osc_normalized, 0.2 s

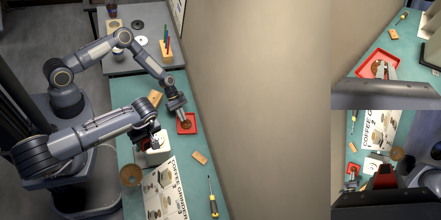R 386 -201 389, 0 1 -100, -94 -35 0, 42. L 630 38 67, 29 -73 -62, -93 -36 -1, 8. Base. Camera 338 -600 1281, 15 50 -85, 98 -20 5

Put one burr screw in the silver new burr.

[0.000, 0.000, 0.000, 0.000, 0.000, 0.000, 0.42, -0.122, -0.097, 0.238, 0.002, -0.002, -0.058, 0.99, 0.000, 0.000, 0.000]
